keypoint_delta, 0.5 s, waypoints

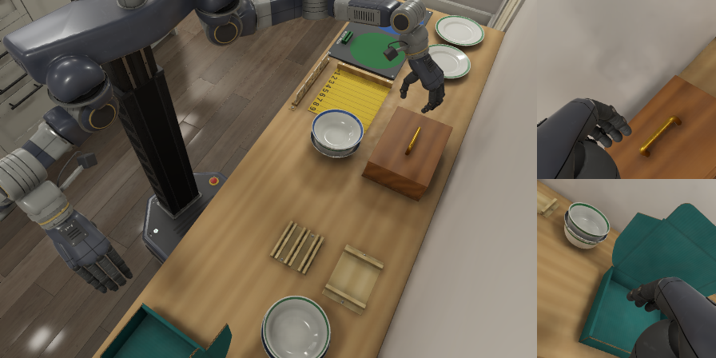R -323 749 290, 0 100 0, 74 0 -67, 96, tips 15 -12 123, 21 106 124, 4 106 125, -13 107 122, -28 104 102. L 415 805 776, -3 100 2, -73 -3 68, 55, tips 15 -11 124, 21 -82 125, 4 -82 125, -12 -82 122, -28 -84 109. Base. Camera 1877, 0 84 54, 100 0 0

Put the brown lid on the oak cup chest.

done
